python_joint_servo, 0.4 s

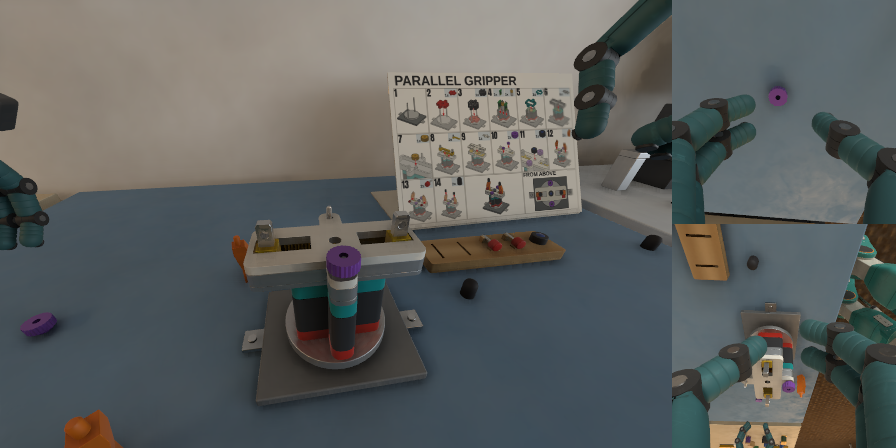R joints 69 95 -47 128 -65 76 46, 344 -250 223, 0 31 -95, -100 -8 -2, 24, tips 0 -21 145, 12 20 147, -12 20 147. L joints 74 76 -65 114 -92 84 -121, 423 274 115, 0 0 -100, -100 -6 0, 42, tips 0 30 145, 12 -29 147, -12 -29 146. Torso joints 473. Base. Head -9 30. Camera 197 -15 249, 85 -14 -51, -16 -99 0
right.servo_j([1.207, 1.665, -0.828, 2.230, -1.143, 1.320, 0.801])
right.gripper.move(0.024)
right.move_thumb(0.000, -0.021, 0.145)
right.move_index(0.012, 0.020, 0.147)
right.move_middle(-0.012, 0.020, 0.147)
left.servo_j([1.294, 1.320, -1.127, 1.986, -1.598, 1.462, -2.119])
left.gripper.move(0.042)
left.move_thumb(0.000, 0.030, 0.145)
left.move_index(0.012, -0.029, 0.147)
left.move_middle(-0.012, -0.029, 0.146)
torso.move(0.473)
base.move(0.000, 0.000, 0.000)
head.move(-0.162, 0.532)

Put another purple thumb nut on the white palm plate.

right.move_thumb(0.000, -0.022, 0.145)
right.move_index(0.012, 0.020, 0.146)
right.move_middle(-0.012, 0.019, 0.146)
left.servo_j([1.226, 1.298, -1.158, 1.952, -1.665, 1.396, -2.226])
head.move(-0.160, 0.532)
